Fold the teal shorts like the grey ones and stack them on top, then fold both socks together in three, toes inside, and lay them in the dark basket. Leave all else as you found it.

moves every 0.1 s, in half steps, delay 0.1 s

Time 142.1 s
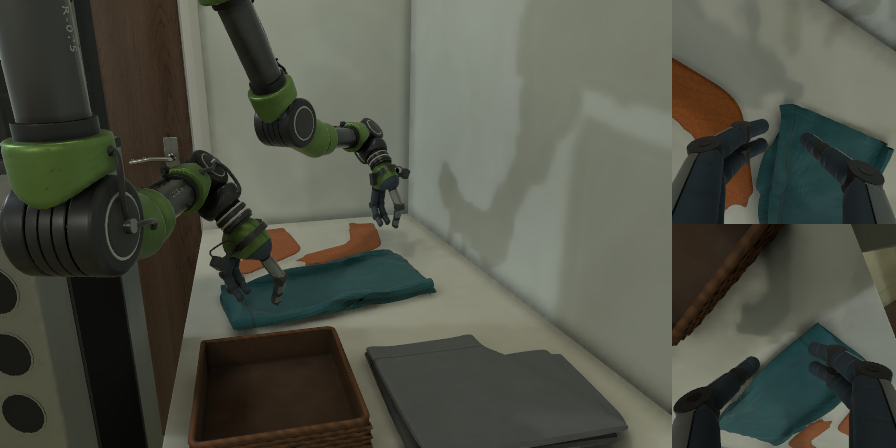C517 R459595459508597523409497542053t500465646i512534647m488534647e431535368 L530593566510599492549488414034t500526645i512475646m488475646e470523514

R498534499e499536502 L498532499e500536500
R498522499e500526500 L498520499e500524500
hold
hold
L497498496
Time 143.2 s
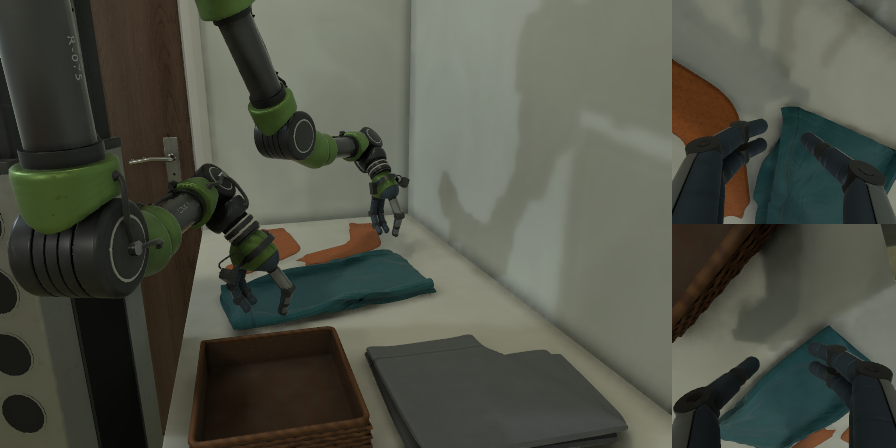C517 R462601460507597522408498539053t500464646i512534647m488534647e431541369 L530599566510599493551489415037t500528645i512473646m488474646e469530513

R553492518495484497500t500499500 L492496494502490501500
R557492520495484497500t500498500i500502500m500502500 L492498494503488499500t500503500i500497500m500497500
R562492523495480497500t500499500 L490496493503488499500
R566492525494480499500t500498500i500502500m500502500 L488496492503486499500t500504500i500496500m500496500
R571492528494476499500 L487498491502484501500
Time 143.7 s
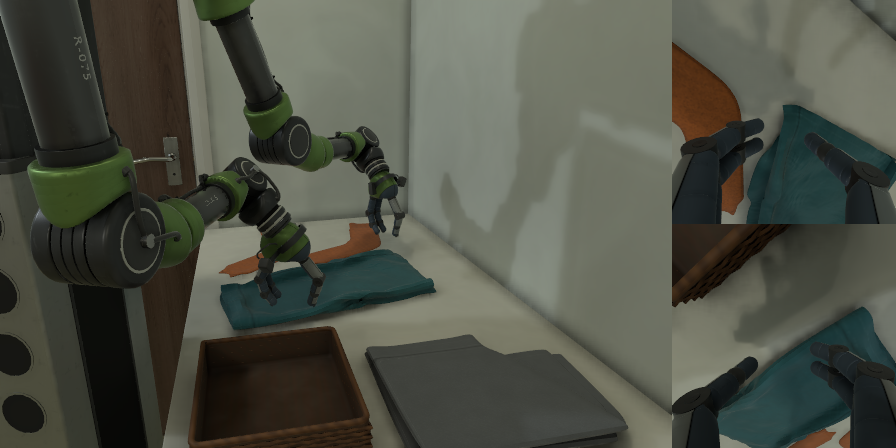C517 R475599465505598519404500527057t500462646i512536647m488536647e433540375 L528599565510599495558490419044t500531645i512470646m488470646e467532510

R575492529492476498500t500498500i500502500m500502500 L487496491504484502500t500504500i500496500m500496500
R577492530492472498500 L484498487504482502500t500504500i500496500m500496500
R577490530491470495500t500498500i500503500m500502500 L482498486504480502500t500504500i500496500m500496500
R572490530490468497500t500498500i500502500m500502500 L480498483504478502500t500505500i500495500m500495500
R565492531490468497500t500497500i500503500m500503500 L477496484504478502500
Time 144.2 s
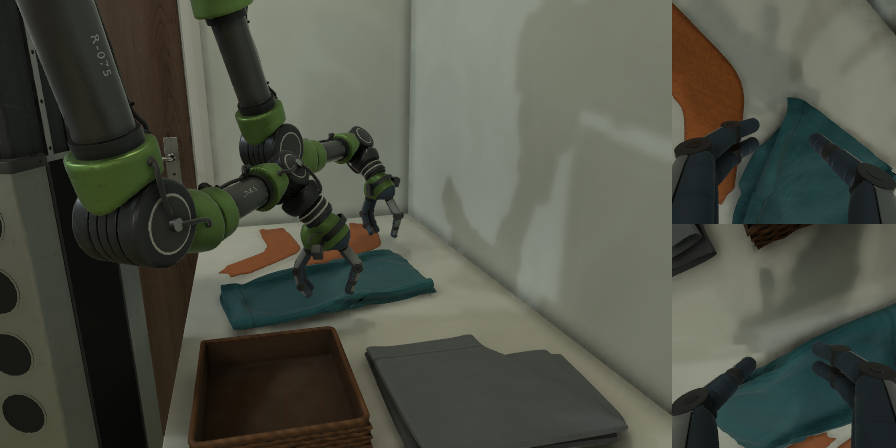C517 R492598472503599513400502506061t500460646i512539646m488538647e438539385 L525599563509600499569493428055t500537645i512465646m488465646e463535504

R553494527490468497500 L476498481504476502500t500505500i500495500m500495500
R539496525490470497500m500502500 L473498479502472501500i500496500m500496500
R527498523492476498500 L471498478502466501500t500503500
R519498521496484498500t500499500i500501500m500501500 L467498476499460502500t500502500i500498500m500497500
R514500521498490499500m500501500 L465500473499458502500
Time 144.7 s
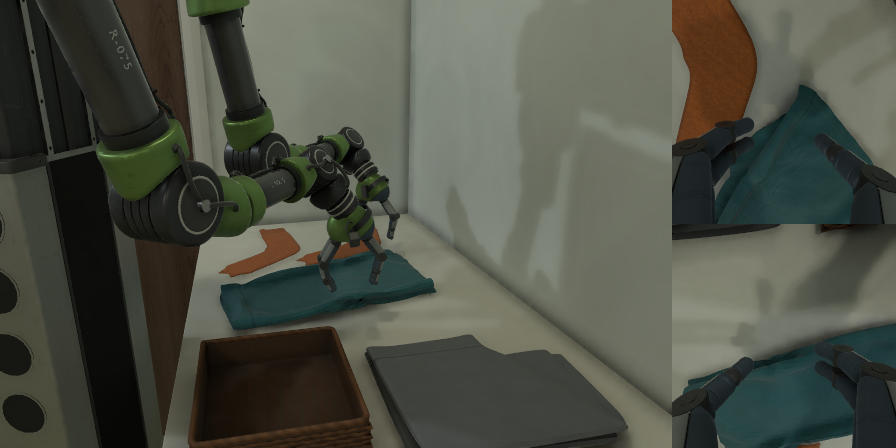C517 R503597478502600506401502484066t500458646i512541646m488541647e445535394 L520598559508600503583495444066t500542645i512459646m488460646e457538495

R511500519498492499500t500499500i500502500 L462500469496456503500t500501500i500498500
R510502521497494501500t500499500i500501500m500501500 L460502468498456504500t500501500
R507502522497494501500t500499500i500501500m500501500 L458502467498458504500t500501500m500499500
R507504522497494501500t500499500i500501500 L457504465499460502500
R504504522497492501500t500499500m500501500 L457502465497460501500t500501500i500499500
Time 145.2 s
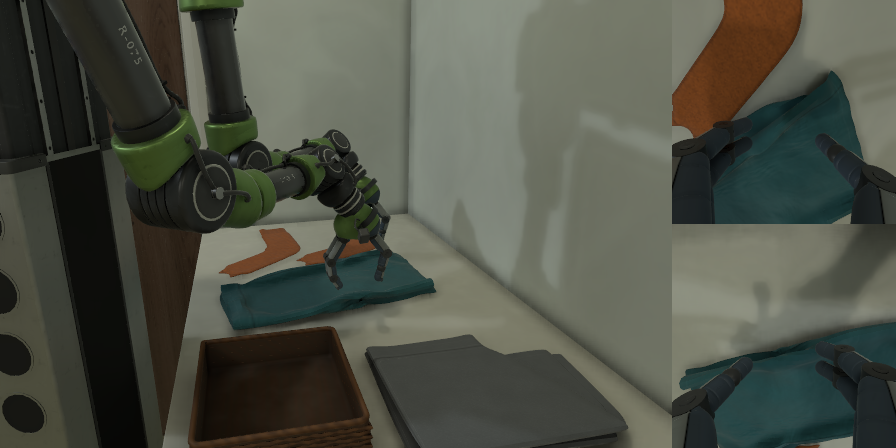C517 R506598483501600504402502478068t500457646i512542646m488542646e448533400 L512599553504600503597497474069t500543645i512458646m488458646e449541482

R501504521498492499500m500501500 L457502465497462501500
R501504521500494500500t500499500i500501500m500502500 L457502466498464504500t500501500m500499500
R498506517500494500500m500501500 L457504466498466504500
R500506518499494502500m500501500 L458504467499468502500
R498506517 L462504469499472502500
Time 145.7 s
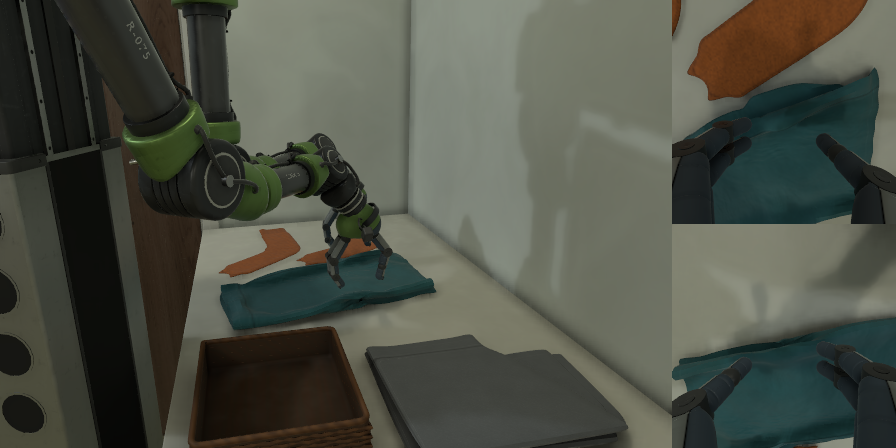C517 R506599488500600502404501473070t500456646i512543646m488543646e450530405 L502600545502600502600498503070t500544645i512457646m488457646e442541470

R497506514497496501500t500499500i500501500m500501500 L465504471499474502500t500501500i500499500m500499500
R496506512498496499500 L469502473499478502500
R496506512498496499500 L471502474497480501500
R495506511 L472502476499480502500
R496504512500496500500i500501500 L473502479499482502500i500499500
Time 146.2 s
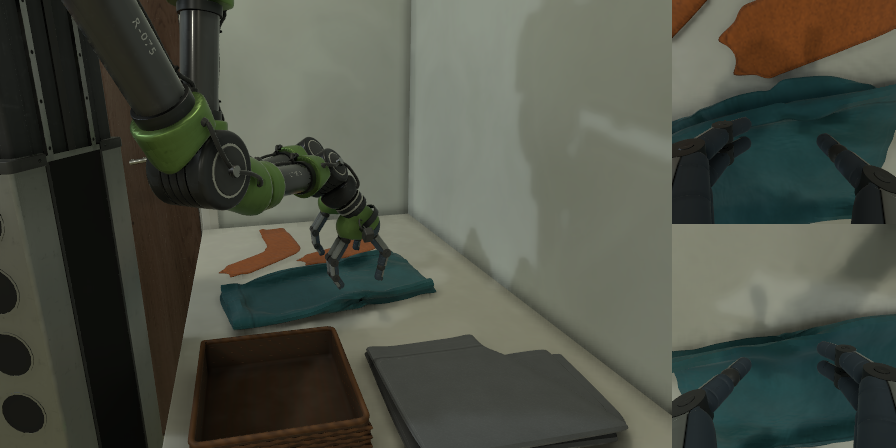C517 R506601491500600501405500470071t500455646i512544646m488544646e451528409 L495601539501600501598499521071t500545645i512457646m488457646e437539460

R495504509 L474502480499484502500
R496504507 L478500482500486500500
R495502504500498500500 L485502486500490500500
L490500493
hold
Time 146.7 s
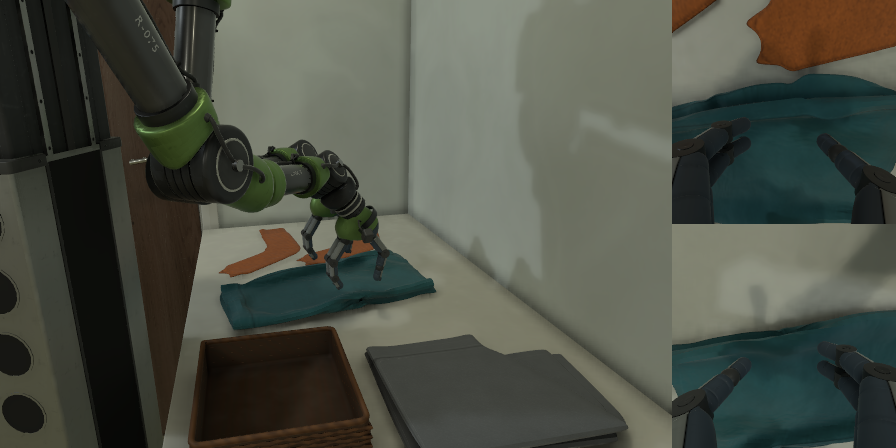C517 R506602493500600500405500468072t500455646i512544646m488544646e452527411 L491602536500600500595500532072t500545645i512456646m488456646e434537454

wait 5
L498500499
hold
hold
hold
R498500499
R498504499 L498502499
R498508499 L497508501
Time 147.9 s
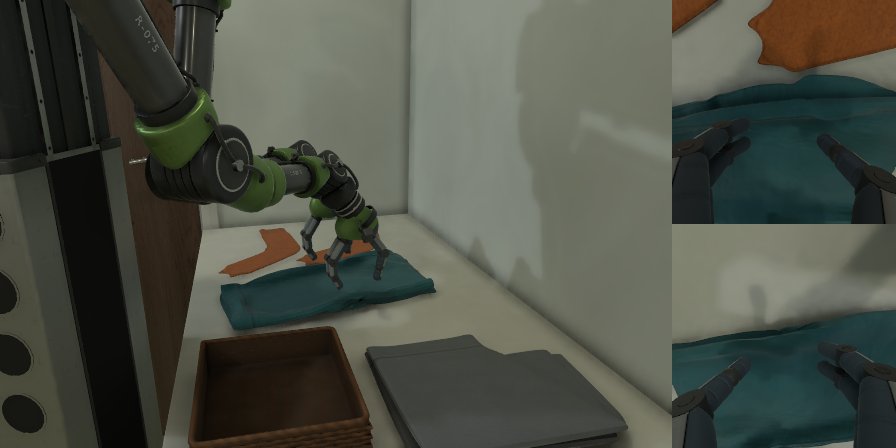C517 R505602493500600500405500467072t500455646i512544646m488544646e452527411 L491602536500600500595500532072t500545645i512456646m488456646e434537454

R498512499 L497512501
R498512499 L497512501
R498512499 L498512499
R499512497 L498512499
R497512496 L498512499
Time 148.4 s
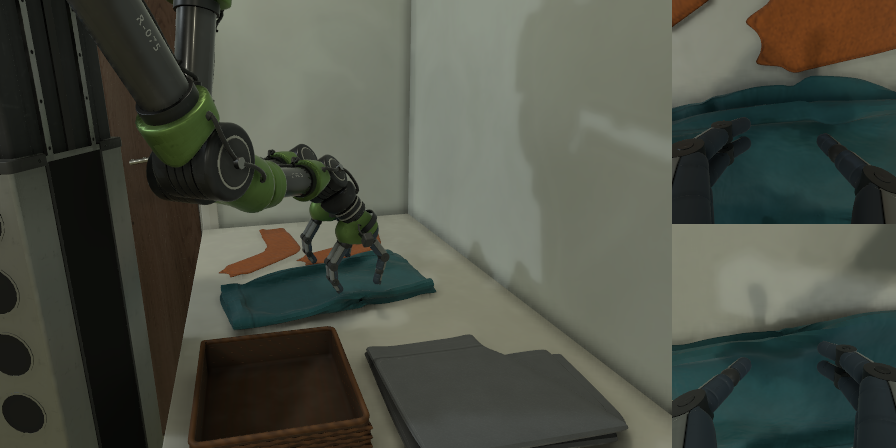C517 R505604493500600500405500468072t500455646i512544646m488544646e452526412 L490605536500600500595500532072t500545645i512456646m488456646e434538454

R496512498 L498512499
R496512498 L499512502
R498514499 L499512502
R500512500498500499500 L499512502498498499500
R498514499 L498512499
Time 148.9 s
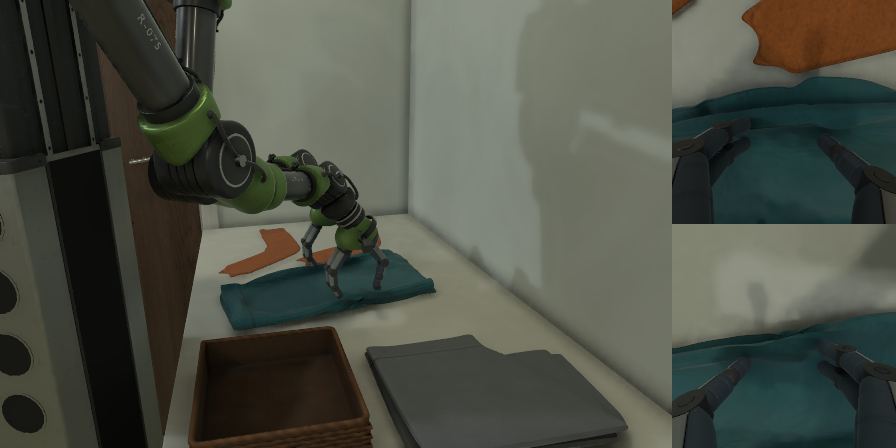C517 R505608493500600500405500467072t500455646i512544646m488544646e453526413 L490608536500600500595500532072t500545645i512456646m488457646e434538455

R498512499 L498512499
R498512499 L498512499
R498510499 L498510499
R498510499 L498510499
R498510499 L498510499
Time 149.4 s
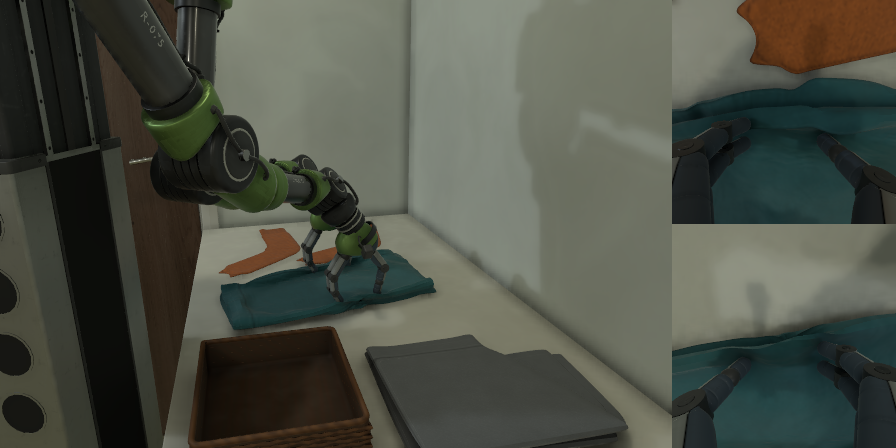C517 R505611493500600499405500467072t500455646i512544646m488544646e454524415 L491611537500600499594500533072t500545645i512456646m488457646e435538456

R498510499 L498510499
R498510499 L498510499
R499510497 L496510498
R497510496 L497510496
R498498499t500499500 L498498499m500499500
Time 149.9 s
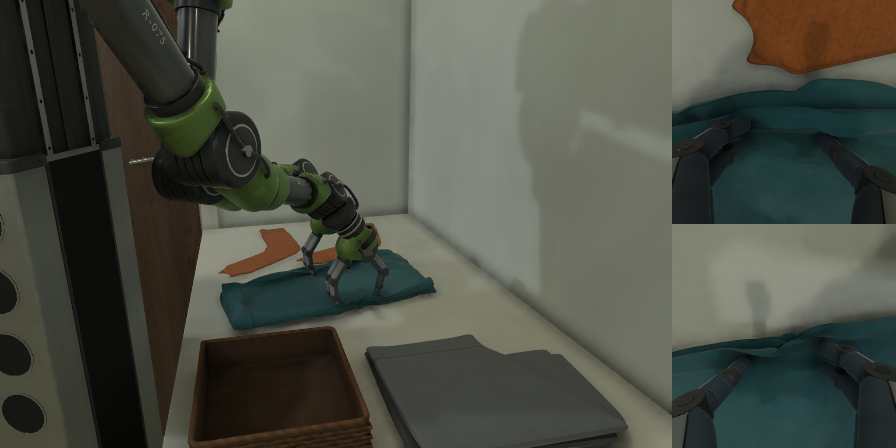C517 R505613493500600499405500467072t500455646i512544646m488544646e454523416 L491613537500600499594500533072t500545645i512456646m488456646e435538456

R496498498 Li500499501
Lm500498501
Rt500499500 L499498497
Ri500500501m500501501
Lt500501500i500499500
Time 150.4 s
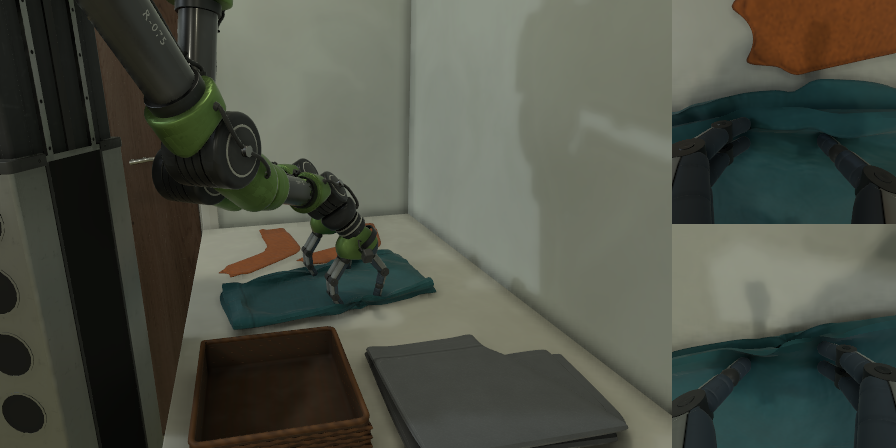C517 R505613493500600499405500467072t500455645i512544646m488544646e454523416 L491613537500600499594500533073t500545645i512456647m488455647e435538456

hold
R499502497 L498502499
R499504497i500501500m500501500 L498504499
L498504499
R497506496
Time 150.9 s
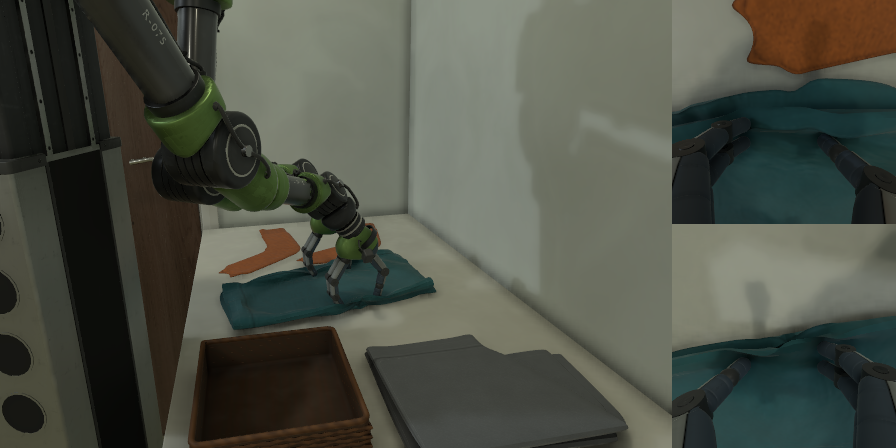C517 R506613493500600499405500467072t500455645i512544647m488544647e454523416 L490613537500600499594500533073t500546645i512456647m488455647e435538456

L499504497m500500499
Rt500502500i500498500m500498500 Lt500497500i500502500m500502499
Rt500507500i500495500m500495500 Lt500493500i500505500m500504500
Rt500516498i500488499m500488499 L498504499t500484498i500512499m500511499
Rt500523496i500482498m500482498 Lt500478497i500517499m500517499
L498506499
Rt500512498i500487499m500488499 L499504497i500512499m500512499
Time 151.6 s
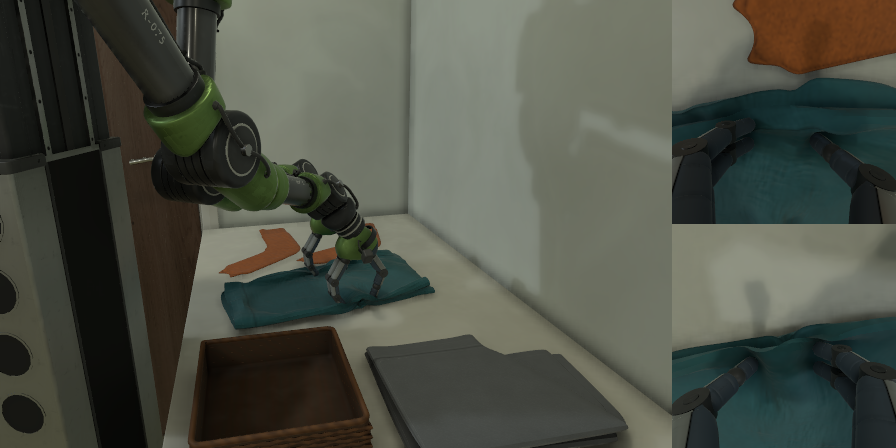C517 R505613493500600499405500467052t500467644i512536646m488536646e454523416 L490613537500600499594501533053t500533644i512463646m488463646e435538457

R499504497t500504501m500493500 Lt500496500i500508500m500507500
R499506497t500500502 Lt500500501
Rt500499502i500498501m500498501 L501504498t500501502i500503501m500502501
Rt500499501 Lt500502502i500501501
Rt500498501
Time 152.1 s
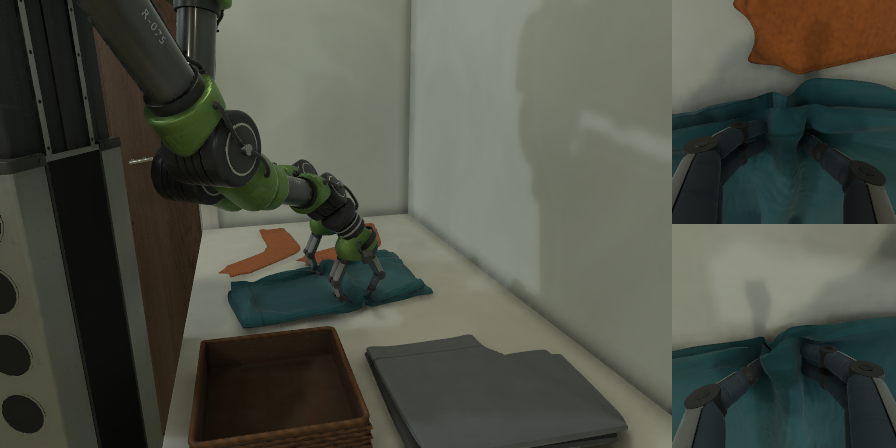C517 R505613493500600499405500467031t500477644i512525645m488525645e454523417 L490613537500600499594500533033t500524644i512474645m488474645e435538456

Rt500496501i500501501m500501501 Lt500503501i500499501m500499501
Rt500491501i500506501m500506501 Lt500508501i500494501m500494501
Rt500487501i500511501m500510501 Lt500512501i500490501m500491501
Rt500487501i500511501m500511501 Lt500512501i500490501m500490501
R497508496500502500500t500489501i500512501m500511501 Lt500510500i500489501m500490501
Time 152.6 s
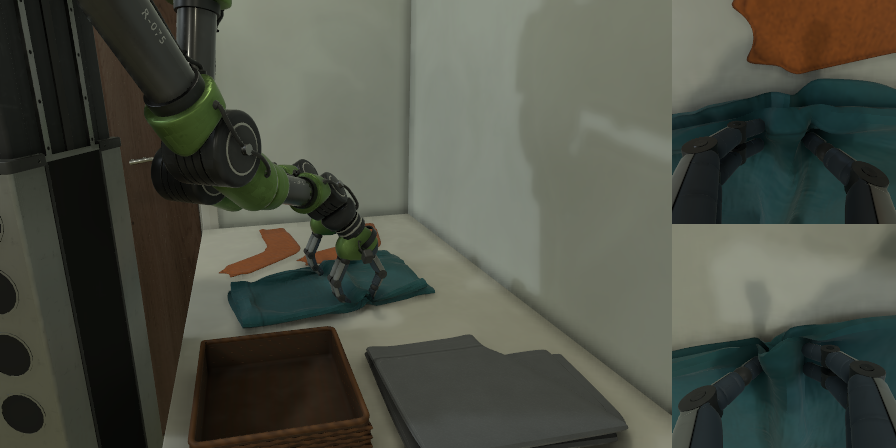C517 R506613494500600500405500467043t500469645i512529646m488529646e455523417 L491613537500600500594500533044t500532645i512471646m488470646e435538457

Rt500492501i500510501m500510501 Lt500508500i500490501m500491501
Ri500509501m500509501 Li500491501m500492501
R496506494t500500501i500503501m500503501 Lt500500501i500497501m500497501
Rt500506499i500496500m500495500 L496504498t500493499i500504500m500504500
Rt500517496i500487498m500487498 Lt500483497i500513498m500513498
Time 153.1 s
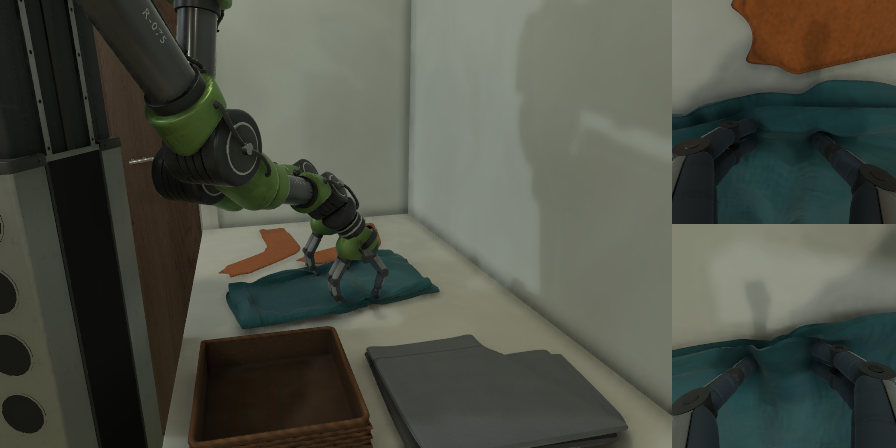C517 R506613494500600500405500468059t500461646i512537646m488537646e455523417 L491613537500600499594500533058t500539646i512464646m488464646e435538457

Rt500525493i500480496m500480496 Lt500475493i500520496m500520496
R497508496t500525493i500479496m500479496 L499506497t500477493i500520496m500520496
Rt500516496 Lt500485496
Rt500504501i500493500m500493500 Lt500496501i500507500m500506500
R497504496t500498503i500498501m500498501 Lt500503504i500501502m500501502
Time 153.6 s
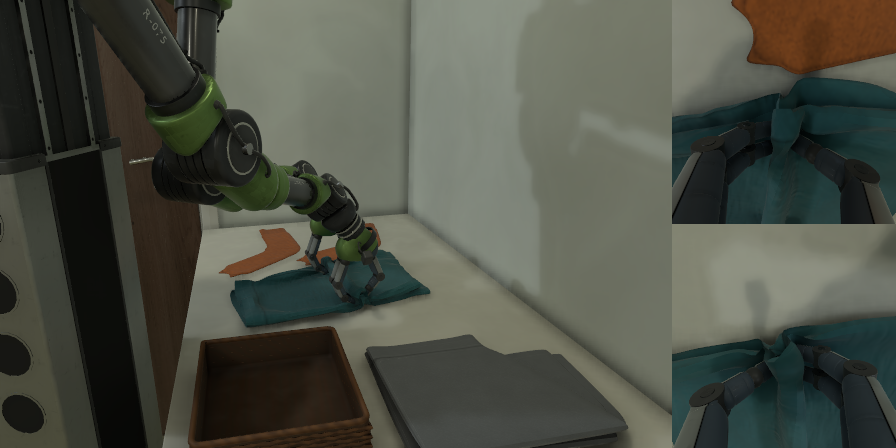C517 R505614494500600500405500468012t500488639i512516643m488516643e455523417 L490614537500600499594500533012t500513639i512484642m488484643e435538456

Rt500495503i500500502m500500502 L498502499t500505504i500499502m500499502
R497506496t500495503i500501502m500501502 L498506499t500505503i500499502m500499502
R499508497i500502502m500502502 Lt500504502i500498502
Rt500496502m500503502 Lt500504502m500498502
Rt500497502 L501506498
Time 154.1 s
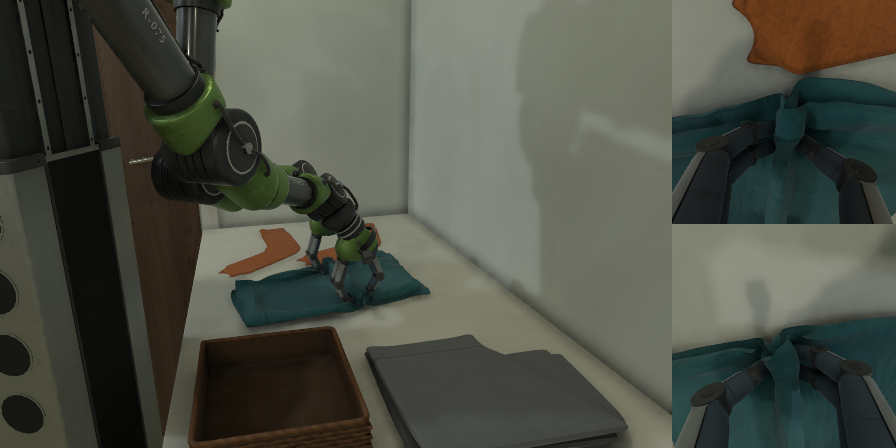C517 R505613494500600500405500468016t500483643i512516644m488516644e455522417 L490613537500600500594500533016t500517643i512485644m488485644e435538456

R498508495t500495502i500504502m500504502 Lt500504502i500496502m500496502
Rt500492502i500508502m500508502 Lt500508502i500491502m500491502
R498508495t500489502i500512502m500512502 L499506497t500511502i500488502m500488502
Rt500489502i500512502m500512502 Lt500511501i500488501m500487501
Rt500490501i500512501m500512501 Lt500509500i500488501m500488501
R496508495t500492500i500511501m500511501 L497506496t500507500i500489501m500489501
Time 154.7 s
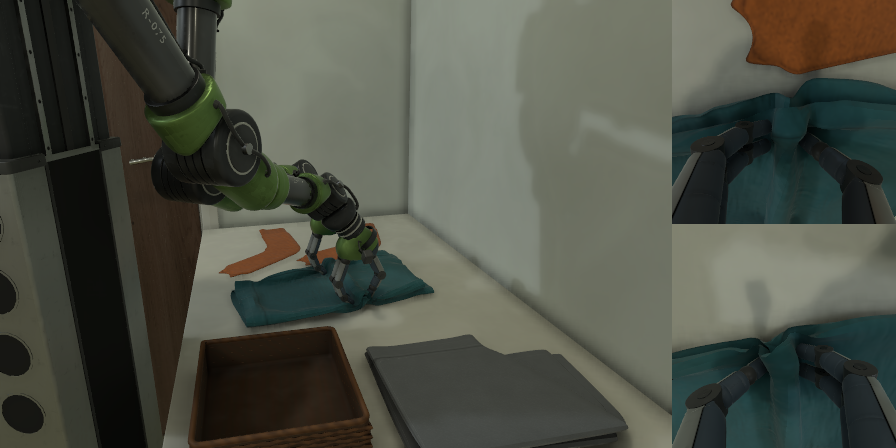C517 R506613494500600500405500468030t500475645i512522646m488522646e455522417 L491613537500600500594500533031t500526645i512478645m488478646e435538456

Rt500493500i500510501m500510501 Lt500506501i500490502m500491502
Rt500499501i500503502m500503502 Lt500501501i500496502m500497502
R496506494t500507499i500496500m500496500 Lt500494499i500503500m500504500
Rt500517496i500488498m500487498 Lt500483495i500512497m500512497
R496508494t500525491i500481495m500481495 Lt500474491i500520495m500519495
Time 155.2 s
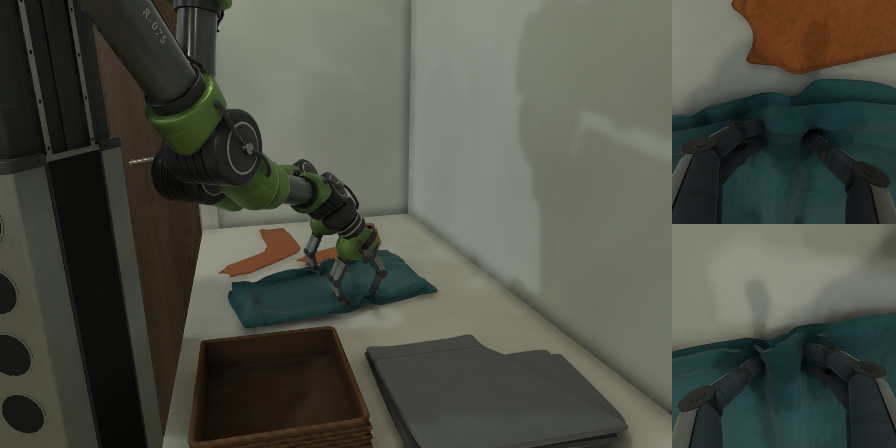C517 R506613494500600500405500468043t500469645i512529646m488529646e455522417 L491613537500600500594500533043t500531645i512471646m488471646e435538456

Rt500523492i500481495m500481495 L498504499t500477492i500519495m500519495
Ri500486497 Li500514497m500514497
R499504497t500504501i500493500m500494500 L500502500t500495500i500507499m500508499
Rt500499502i500498501m500498501 L499504497t500500502i500503501m500503500
R499506497t500497503i500500501m500500502 Lt500503503i500500502m500501501
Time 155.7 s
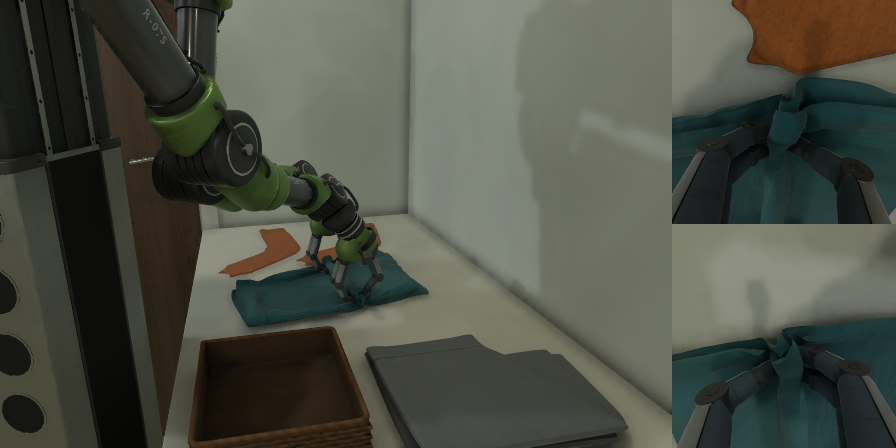C517 R505614493500600500405500468006t500490640i512513643m488513643e454523417 L490614537500600499594500533006t500510639i512487643m488487643e435538456

R499508497t500497503m500501502 Lt500504503i500499502m500500501
Rt500497502i500501501 Lt500504503m500499502
Rt500497502i500502502m500502502 Lt500504502i500498501m500498501
Rt500494502i500504502m500505502 Lt500506503i500495502m500495502
R497508496t500492502i500506502m500507502 Lt500508502i500493502m500493502
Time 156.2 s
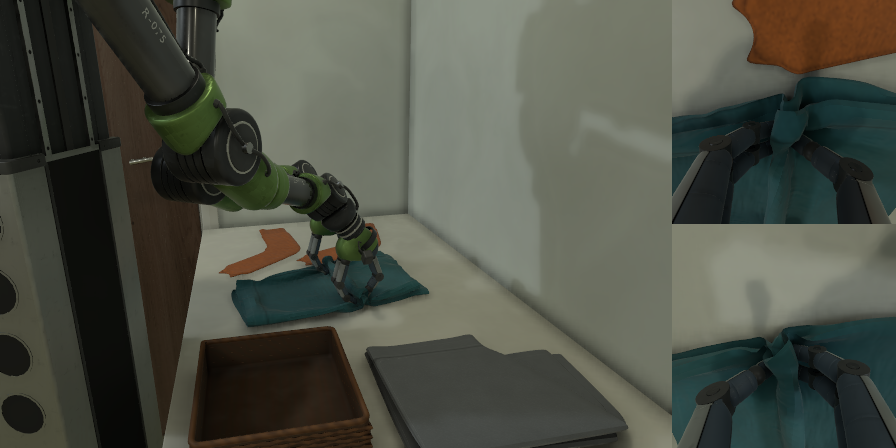C517 R506613494500600500405500468010t500486643i512514645m488513645e455522417 L490613537500600500594500533011t500514643i512487645m488486645e435538456

Rt500492502i500507502m500508502 Li500492502m500493502
R496508495t500492502i500508502m500508502 Lt500507502i500492502m500492502
Rt500497502i500504502m500505502 Lt500502502i500496502m500496502
R496508494t500502500i500500501m500499501 Lt500498500i500501501m500501501
Rt500509498i500494499m500494499 Lt500491497i500506499m500506499
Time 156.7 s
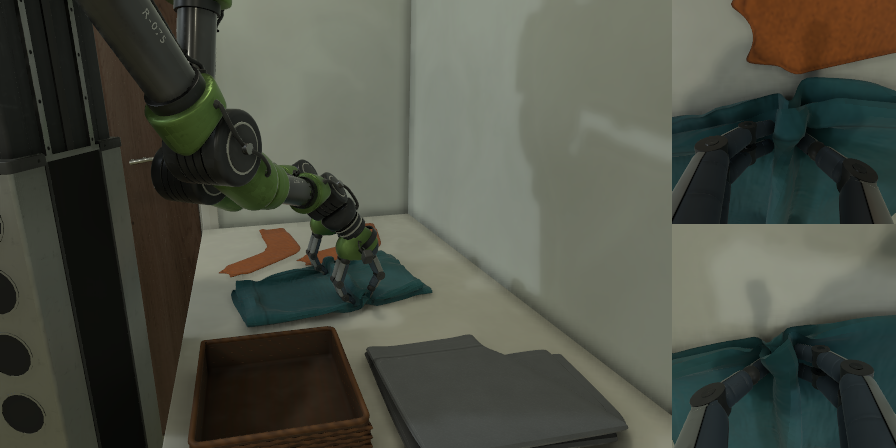C517 R506613494500600500405500468020t500480645i512518646m488518646e455522417 L491613537500600500594500533020t500520645i512483645m488482646e435538456

R496508494t500514495i500490497m500489497 L499506497t500485494i500510497m500511497
Rt500514494i500489496m500489496 Li500510497
Rt500514494i500488496m500488496 Lt500484493i500513495m500513495
Rt500513494i500489496m500489496 Lt500486494i500512496m500513496
Rt500516492i500487495m500487495 L498504499t500484493i500514495m500514495
R499506497i500487495m500486495 Lt500484492m500514494
